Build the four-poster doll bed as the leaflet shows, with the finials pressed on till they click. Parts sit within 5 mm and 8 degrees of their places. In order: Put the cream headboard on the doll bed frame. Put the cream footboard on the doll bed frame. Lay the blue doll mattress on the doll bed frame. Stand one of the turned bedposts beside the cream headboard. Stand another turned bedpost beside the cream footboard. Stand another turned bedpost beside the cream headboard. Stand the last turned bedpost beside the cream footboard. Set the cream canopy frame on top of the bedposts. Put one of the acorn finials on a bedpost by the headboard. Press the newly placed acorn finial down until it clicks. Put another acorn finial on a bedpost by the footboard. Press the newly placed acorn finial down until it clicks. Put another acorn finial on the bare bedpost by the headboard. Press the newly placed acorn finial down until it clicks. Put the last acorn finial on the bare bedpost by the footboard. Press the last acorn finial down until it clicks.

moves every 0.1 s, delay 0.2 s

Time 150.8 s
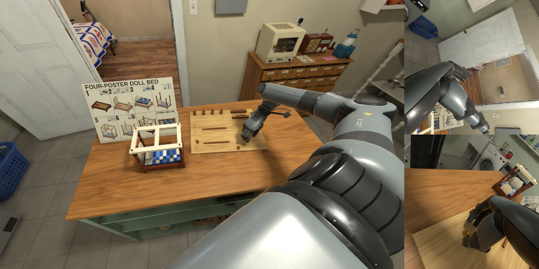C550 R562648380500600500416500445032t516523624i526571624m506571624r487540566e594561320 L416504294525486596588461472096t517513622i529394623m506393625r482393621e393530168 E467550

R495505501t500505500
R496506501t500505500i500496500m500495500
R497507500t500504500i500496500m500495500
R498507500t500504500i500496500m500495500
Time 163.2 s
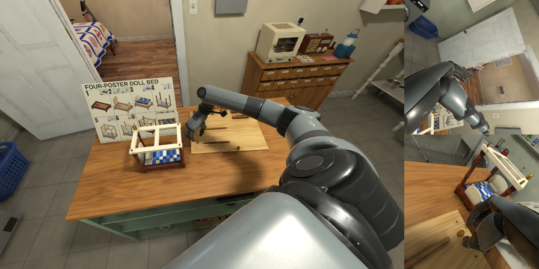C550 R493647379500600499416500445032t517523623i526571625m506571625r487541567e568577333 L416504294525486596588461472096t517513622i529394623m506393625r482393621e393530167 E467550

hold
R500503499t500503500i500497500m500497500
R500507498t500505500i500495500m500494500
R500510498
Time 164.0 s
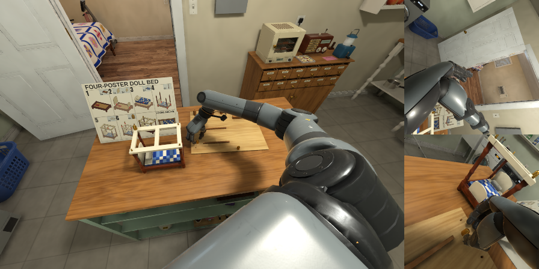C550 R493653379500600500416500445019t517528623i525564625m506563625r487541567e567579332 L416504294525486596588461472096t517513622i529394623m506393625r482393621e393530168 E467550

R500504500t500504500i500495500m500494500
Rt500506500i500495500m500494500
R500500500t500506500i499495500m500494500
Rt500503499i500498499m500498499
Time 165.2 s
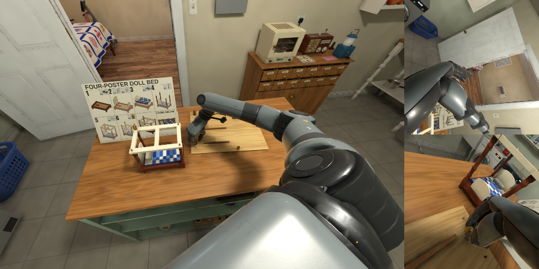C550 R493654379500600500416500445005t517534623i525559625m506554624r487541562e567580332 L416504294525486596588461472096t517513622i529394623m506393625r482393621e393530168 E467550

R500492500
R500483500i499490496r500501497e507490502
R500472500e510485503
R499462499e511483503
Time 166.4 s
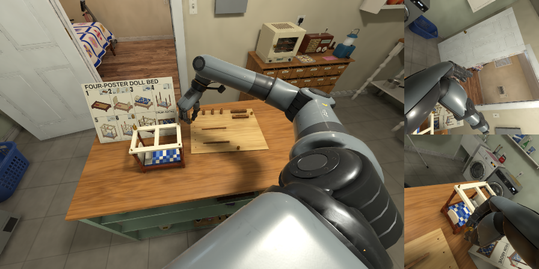C550 R484609376500600500418500443005t517534623i525558625m506554624r486543556e570563337 L416504294525486596588461472096t517513622i529394623m506393625r482393621e393530168 E467550

R475498491e484503506
R489512496
R497511499
hold
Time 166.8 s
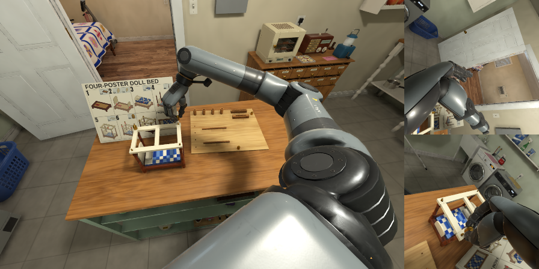C550 R474606372501600500419501442005t517534623i525558625m506554624r486543556e564564340 L416503294525486596588461472096t517513622i529394623m506393625r482393621e394530168 E467550

hold
hold
hold
R500502500
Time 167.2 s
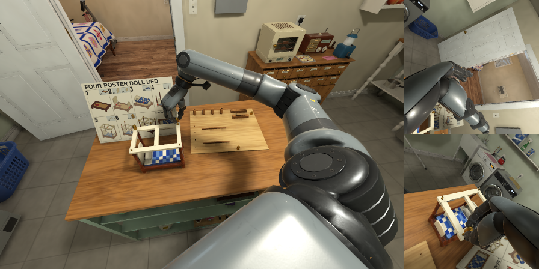C550 R473607372500600500419500442005t517534623i525558625m506554624r486543556e564564339 L416503294525486596588461472096t517513622i529394623m506393625r482393621e393530168 E467550

R500504501
R500504501
R500504500
R500504499
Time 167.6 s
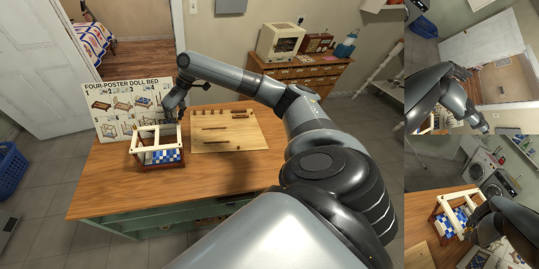C550 R473608372500600500419500442005t517534623i525558625m506554624r486543556e564565339 L416503294525486596588461472096t517513622i529394623m506393625r482393621e393530168 E467550

R500505499
R500505500
R500505500
R500505500
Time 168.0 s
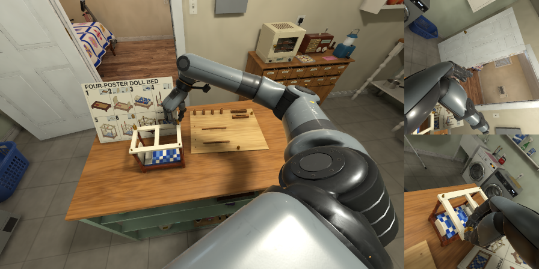C550 R473611372500600500419500442005t517534623i525558625m506554624r486543556e564565339 L416503294525486596588461472096t517513622i529394623m506393625r482393621e393530168 E467550

R500505500
R500505500
R500506500
R500499500
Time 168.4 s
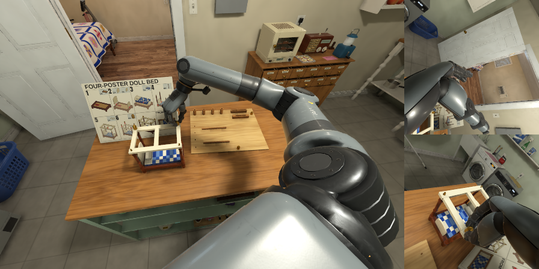C550 R473612372500600500419500442005t517534623i524558625m506553624r486543556e564566339 L416503294525486596588461472096t517513622i529394623m506393625r482393621e393530168 E467550

hold
hold
hold
hold
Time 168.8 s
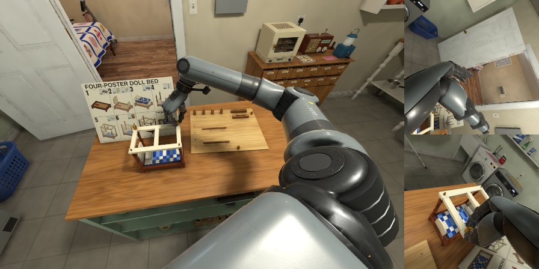C550 R473612372500600500419500442005t517534623i525558625m506553624r486543556e564566339 L416503294525486596588461472096t517513622i529394623m506393625r482393621e393530167 E467550

hold
hold
Rt501509498i499494498m500498499
Rt500502500i500499500m500499500
R501499500t500499500i500501500m500501500
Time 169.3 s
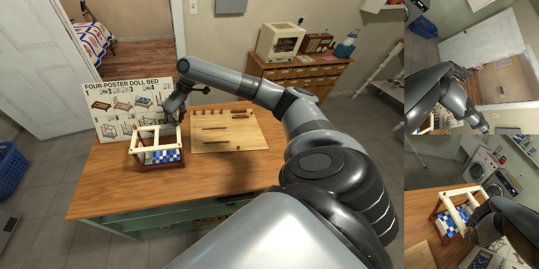C550 R473612372500600500419500442005t517534623i525558625m506553624r486543556e564566339 L416503294525486596588461472096t517513622i529394623m506393625r482393621e393530168 E467550

R501498500t500499500i500502500m500502500
R500497500t500498500i500502500m500502500
R500496500t500498500i500502500m500503500
Rt500497500i500503500m500504500
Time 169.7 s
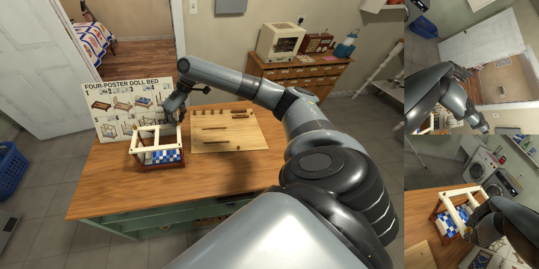C550 R474612372500600500419500442009t517532624i525560625m506555625r486543556e564566339 L416503294525486596588461472096t517513622i529394623m506393625r482393621e393530168 E467550

hold
Rt500499500m500506500r500499504
Rt500501500r500498506
Rt500505500i500496500m500497500r500498510
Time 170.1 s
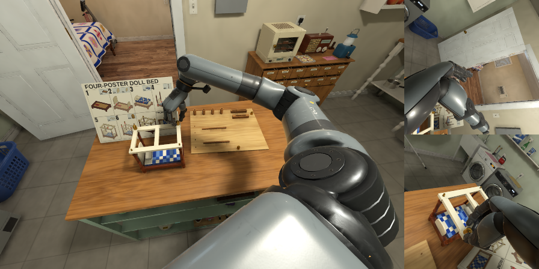C550 R474611372500600500419500442016t516529624i525563625m506559625r486542556e564566339 L416503294525486596588461472096t517513622i529394623m506393625r482393621e393530168 E467550

R500497500t500507500i499494500m500495500
R500495500
R500494500t500506500i499494500m500495500
R500494500t500506500i499493500m500495500
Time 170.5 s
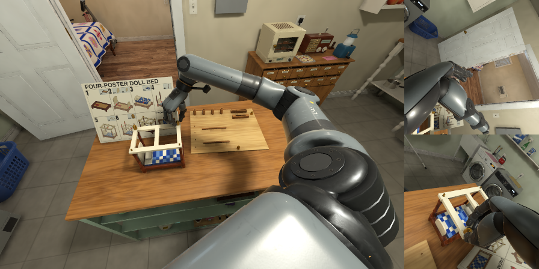C550 R474610372500600500419500442011t516533624i525561625m506559625r487540566e564565339 L416503294525486596588461472096t517513622i529394623m506393625r482393621e393530168 E467550

R501494500t500506500m500495500
R501495500t501504499i500496499m500498499
R500499500t502517494i499490496m500492496r500500498
R500502500t504526488i499486493m500488493r500500497
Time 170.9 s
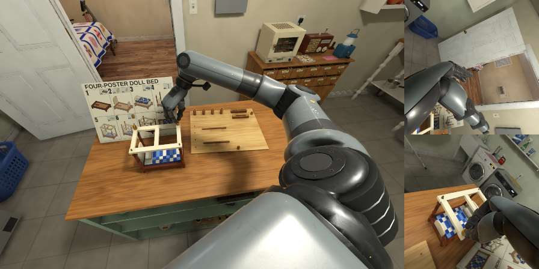C550 R474607372500600500419500442000t516540624i524553625m506553625r487540567e564564339 L416503294525486596588461472096t517513622i529394623m506393625r482393621e393530168 E467550

R500505500t505531484i499483492m500485492
R500506500t505527487i499484493m500488494r500500497
R500507500t504521490i499487495m500492496r500500497
R501509500t503516493i499489496m500494497
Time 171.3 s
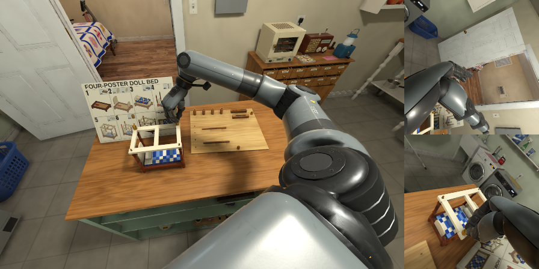C550 R473608372500600500419500442000t516544622i524552625m506549622r487540564e564565339 L416503294525486596588461472096t517513622i529394623m506393625r482393621e393530168 E467550

R501510501t502511496i499491497m500496498r500500497
R501512501t502506498i499494498m500499500r500501498
R500501502500500500500t501504499i500495498m500500501r500501500
R500500501499500499500r500500502
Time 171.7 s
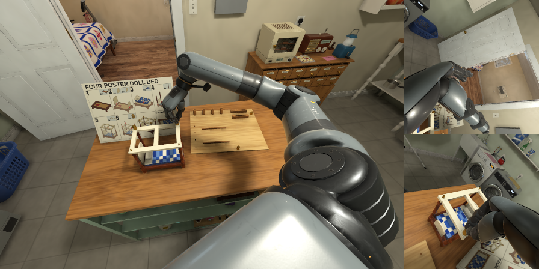C550 R473609372499600501419500442000t516544623i524552625m506549623r487540561e564565340 L416503294525486596588462472096t517513622i529394623m506393625r482393621e393530168 E467550

Rm500499499
Rr500500502
hold
Rm500499500
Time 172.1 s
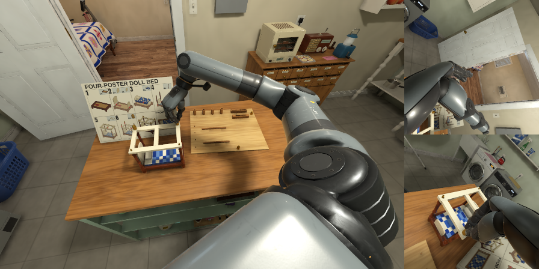C550 R474608372500600500419500442000t516542623i524552625m506549623r487541562e564565339 L416503294525486596588461472096t517513622i529394623m506393625r482393621e393530168 E467550

hold
R500501500i500496499m500499500r500500501
R500494500t500502499i500499499m500501500r500499502
R501486500t500498500i500502500m500504501r500499503
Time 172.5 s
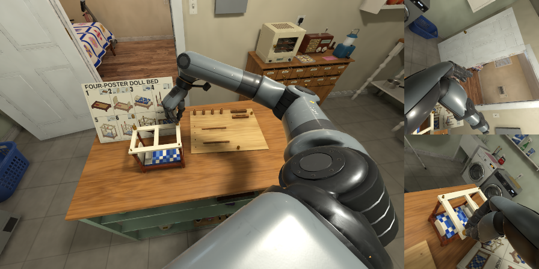C550 R474608372500600500419500442000t517542623i524552625m506549624r487541563e564565339 L416503294525486596588461472096t517513622i529394623m506393625r482393621e393530168 E467550

R510481499500499500500t500492500i501507499m500509500
R523482499t500487500i501508499m500514501r500500502
R538494499500499500500t500483500i501515500m500517500
R551509498500498500500t500487500i501514500m500513500
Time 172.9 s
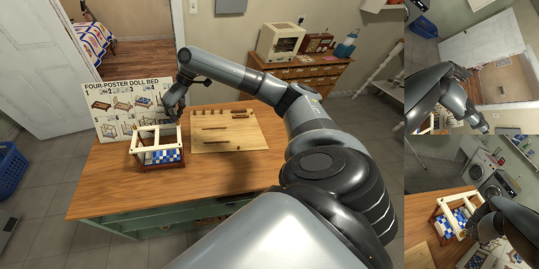C550 R477602372500600500419500441001t517538623i524556624m506555624r487540566e568562338 L416503294525486596588461472096t517513622i529394623m506393625r482393621e393530168 E467550

R556520497499497500500t500492500m500508500
R556524497499497499500e534488480
R555526498499497499500
R553527498499497500500
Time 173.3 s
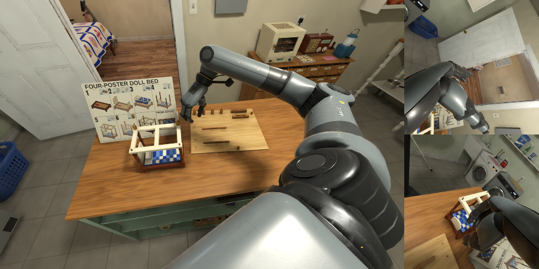C550 R498607371500600500421500439030t516524623i526571624m506570624r487540567e584558330 L416503294525486596588462472096t517513622i529394623m506393625r482393621e393530168 E467550

R552529497499497500500
R551531498500497499500
R550534498500497499500
R547537498500497500500
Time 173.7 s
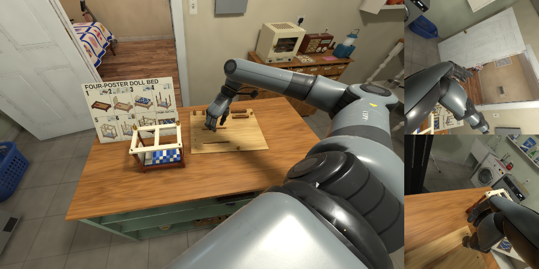C550 R522620370500600500424500436032t516523623i526571624m506571624r487540567e594554322 L416504294525486596588461472096t517513622i529394623m506393625r482393621e393530168 E467550

R540540498500497500500e505506494
R533544498500497499500e501514497
R521538498e498517500
R510529499
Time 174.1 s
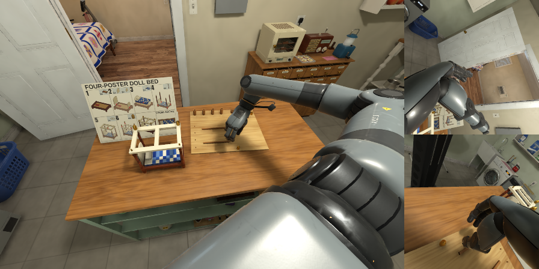C550 R541637369499600500426500432032t516523623i526571624m506571624r487540567e597556318 L416503294525486596588461472096t517513622i529394623m506393625r482393621e393530168 E467550

R503516500
hold
R500500500500500500500
hold
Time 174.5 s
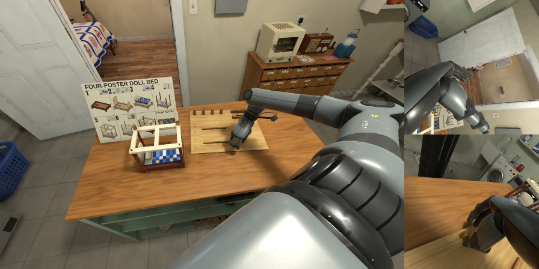C550 R546648369500600500427500432032t516523623i526571624m506571624r487540567e596561318 L416503294525486596588461472096t517513622i529394623m506393625r482393621e393530168 E467550

Rt500502500m500499500
R499502501t500505500i500497500m500496500
R499505501
R499508501t500504500i500497500m500496500
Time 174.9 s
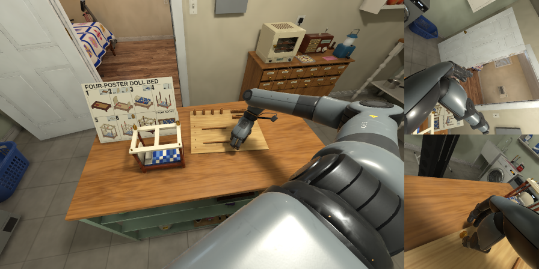C550 R546647369500600500427500432031t516523623i526571624m506571624r487540567e596561318 L416503294525486596588461472096t517513622i529394623m506393625r482393621e393530168 E467550

R499510501t500503500i500497500m500496500
R500510500t500503500i500497500m500496500
R500508500t500503500i500497500m500495500
R500506500t500503500i500497500m500495500
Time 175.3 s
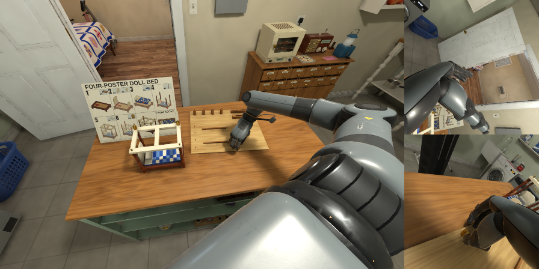C550 R545651369500600500427500432021t517529623i525567624m506565624r487540567e595565319 L416503294525486596588461472096t517513622i529394623m506393625r482393621e393530168 E467550

R500504500t500503500i500497500m500495500
Rt500503500i500497500m500495500
Rt500504500i500497500m500495500
Rt500504500i500497500m500495500
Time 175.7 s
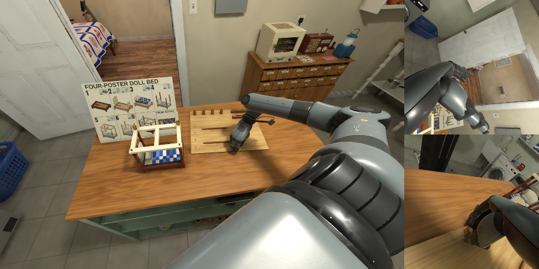C550 R545654369500600500427500432013t517532623i525564624m506559624r487540567e594566319 L416503294525486596588461472096t517513622i529394623m506393625r482393621e393530168 E467550

Rt500499500i500496500m500495500
Rt500501500i500501500m500497500
Rt501506498i500499499m500498498r500500499
Rt501514496i500497499m500497498r500500497
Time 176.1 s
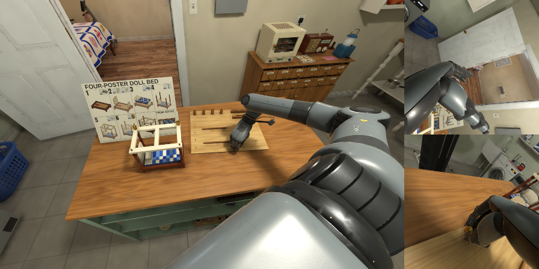C550 R545654369500600500427500432009t517533624i525561625m506555625r487540567e594566319 L416503294525486596588461472096t517513622i529394623m506393625r482393621e393530168 E467550

Ri500495499m500496497
Rt501509498r500500497
Rt501508498i499492498m500495498r500500497
Rr500500497
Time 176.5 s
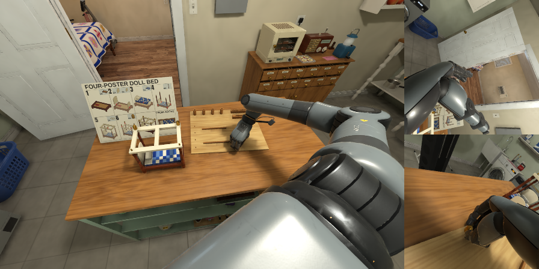C550 R546654369500600500427500432005t517537623i525563625m506554624r487540564e594566319 L416503294525486596588461472096t517513622i529394623m506393625r482393621e393530168 E467550

R500492500t501510497r500500497
R499482500i499492497r500500497
R496468499t501511496m500496498
R491456497r500501498
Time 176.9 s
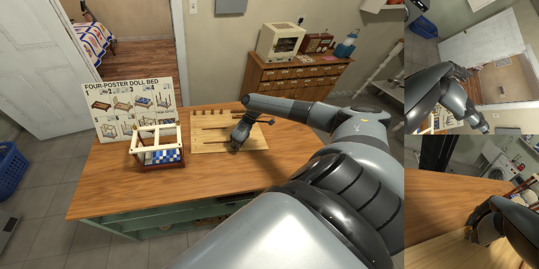C550 R545651369500600500427500432005t517536623i525562625m506553624r487540560e595563318 L416503294525486596588461472096t517513622i529394623m506393625r482393621e393530168 E467550

R480451494500502500500t501512496i499492498r500501498e505467500
R468452490t502514495i499491497m500495497
R458458488499502500500r500501499
R451464487499503500500i499490497m500495498
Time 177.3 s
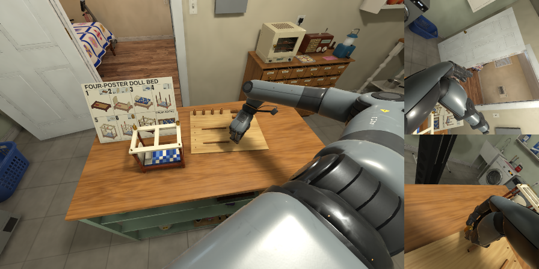C550 R539632368500600501426501433004t517536623i525562625m506553624r487541558e598550318 L416503294525486596588461472096t517513622i529394623m506393625r482393621e393530168 E467550

R447471486500503501500t502513496m500498500r500501499
R445476485500502501500t502508498i499490497m500503502r500501499
R443479484500502501500t502509498
R441480484500503501500t502508498m500504502e479517518
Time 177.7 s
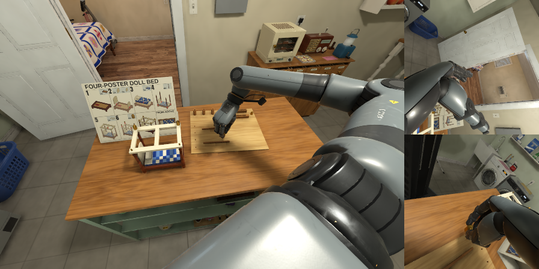C550 R517617361500600500424500435001t516538623i525563625m506549622r486542557e594551322 L416503294525486596588461472096t517513622i529394623m506393625r482393621e393530168 E467550

R442481484500503501500t502509497m500503502e474516520
R442482483500503501500t502511496i499488496m500502501e470514521
R442482483t503512496m500501501
R442482484501502501500i499487496
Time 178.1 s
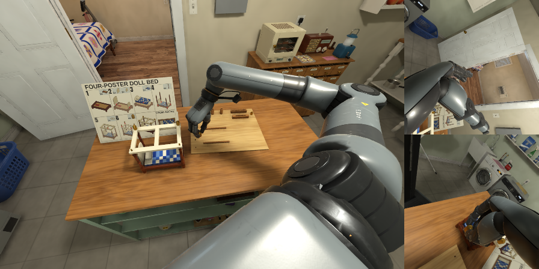C550 R491609354500600500421500438002t516538623i525563625m506549622r486543556e583559331 L416503294525486596588461472096t517513622i529394623m506393625r482393621e393530168 E467550

R442482484501503501500
R442483484500503501500m500502501
R441486483500503501500
R442490483500503501500
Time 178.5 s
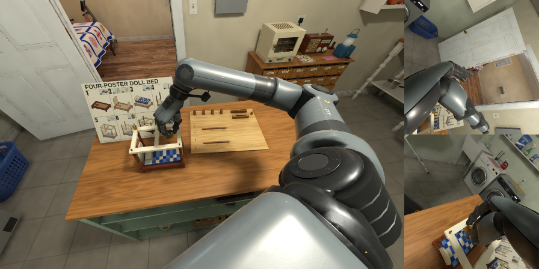C550 R466601347501600500419500441001t517538623i525563625m506549623r486543556e564564339 L416503294525486596588461472096t517513622i529394623m506393625r482393621e393530168 E467550

R444501484
R448513486501501501500e455505503
R463521490501501501500
R483523496
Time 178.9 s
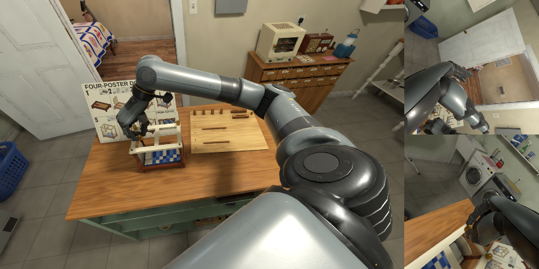C550 R440599340501600499417500444002t517538623i525563625m506549623r486543556e542566343 L416503294525486596588461472096t517513622i529394623m506393625r482393621e393530168 E467550

R496517499
Rt502510496m500504502
Rt501507497i499489496
R500501500
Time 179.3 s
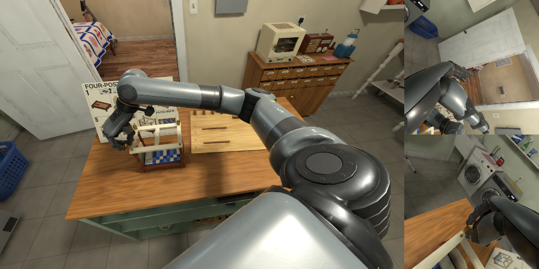C550 R433606338500600500417500444002t517538623i525563625m506549623r486543556e538569342 L416503294525486596588461472096t517513622i529394623m506393625r482393621e393530168 E467550

hold
R500502501t502508498
R501503502
R501504502
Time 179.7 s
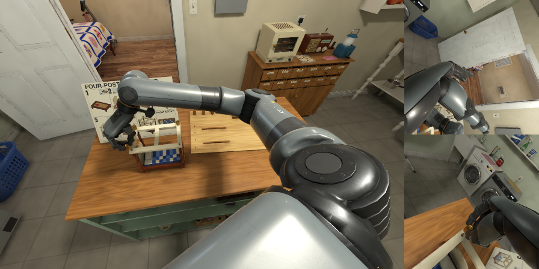C550 R433607338500600500417500444002t516537623i525563625m506549623r486543556e539569342 L416503294525486596588461472096t517513622i529394623m506393625r482393621e393530168 E467550

R501504501
R500503501
R500503501
R500504500
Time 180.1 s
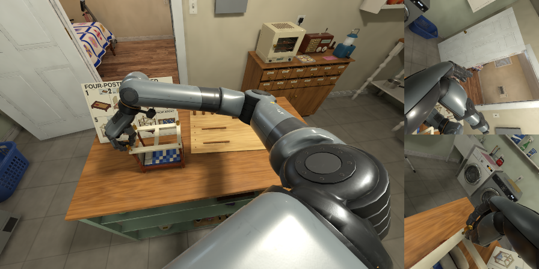C550 R433608339500600500417500444002t516537623i525563625m506549623r486543556e538570342 L416503294525486596588461472096t517513622i529394623m506393625r482393621e393530168 E467550

R500505500
R500505500
R501506500t502509497
R500500500t503511496i499489496
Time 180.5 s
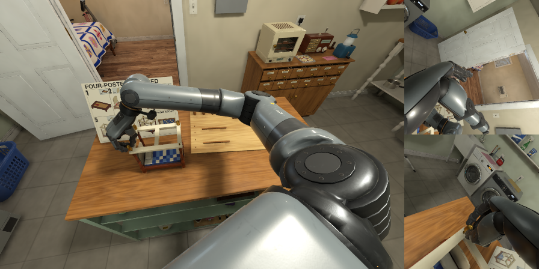C550 R433610339500600500417500444002t516537623i525562625m506549623r486543556e538570341 L416503294525486596588461472096t517513622i529394623m506393625r482393621e393530168 E467550

Ri499489496m500501501
hold
hold
R501499500
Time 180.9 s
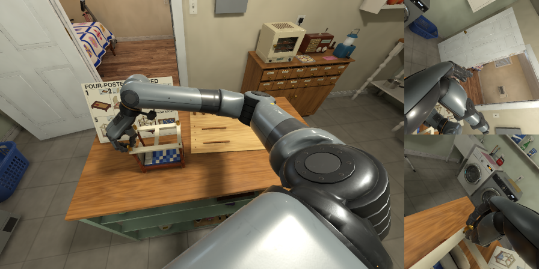C550 R433610339500600500417500444003t516538623i525562624m506552624r486543556e539570341 L416503294525486596588461472096t517513622i529394623m506393625r482393621e393530168 E467550

hold
Rt502508498i499490497m500501500
R500498500
R500495500
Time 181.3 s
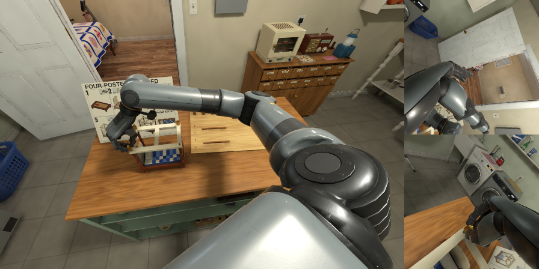C550 R433610339500600500417500444003t517538623i525562624m506551624r486543556e539570341 L416503294525486596588461472096t517513622i529394623m506393625r482393621e393530168 E467550

R500493500
R500494500
hold
hold
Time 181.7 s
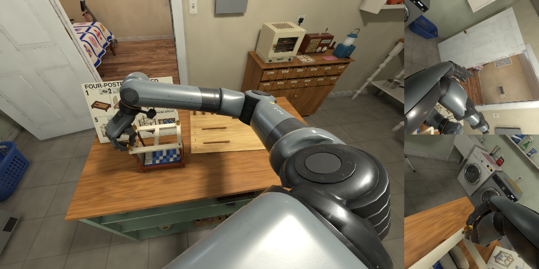C550 R433608339500600500417500444003t517537623i525562624m506552624r486543556e538570342 L416503294525486596588461472096t517513622i529394623m506393625r482393621e393530168 E467550

hold
R500501500
R501503500
R501505500
R500505500
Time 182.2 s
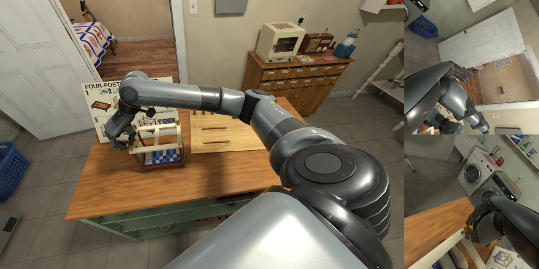C550 R433608339500600500417500444003t517537623i525562624m506552624r486543556e539570342 L416503294525486596588461472096t517513622i529394623m506393625r482393621e393530168 E467550

R500505500
R500505500
R500505500
R500505500
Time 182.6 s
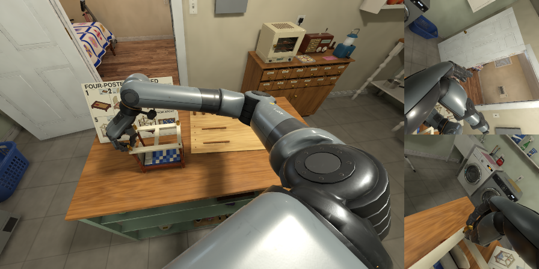C550 R433610339500600500417500444003t517537623i525562624m506552624r486543556e539571341 L416503294525486596588461472096t517513622i529394623m506393625r482393621e393530168 E467550

R500506500
R500506500
R501506500
R500500500t502511496i499490497
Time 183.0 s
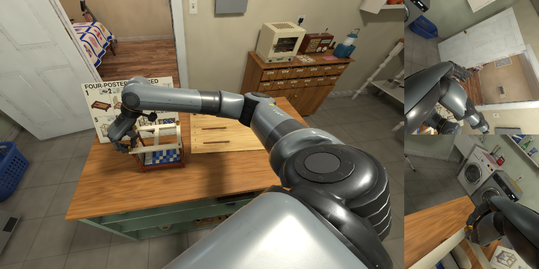C550 R433612339500600500417500444003t517537623i525562624m506552624r486543556e539572341 L416503294525486596588461472096t517513622i529394623m506393625r482393621e393530168 E467550

R500499500
hold
hold
hold
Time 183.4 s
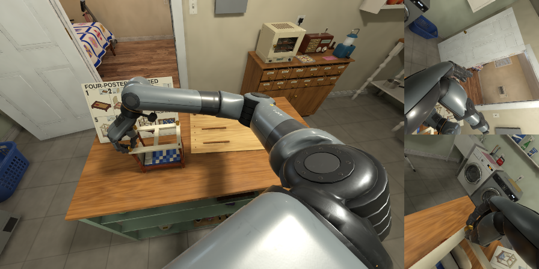C550 R433612339500600500417500444003t517537623i525562624m506552624r486543556e539571341 L416503294525486596588461472096t517513622i529394623m506393625r482393621e393530168 E467550

hold
Rt502508498i499491497
Rt501505498i500494498
R500499500t500501500i500499500
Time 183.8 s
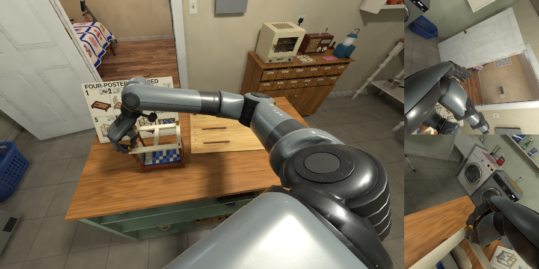C550 R433612339500600500417500444003t517537623i525562625m506552624r486543556e538572341 L416503294525486596588461472096t517513622i529394623m506393625r482393621e393530168 E467550

Rt500499500i500501500m500501500
R501499500t500499500i500502500m500502500
R501498500t500498500i500502500m500503500
R500497500t500498500i500502500m500504501
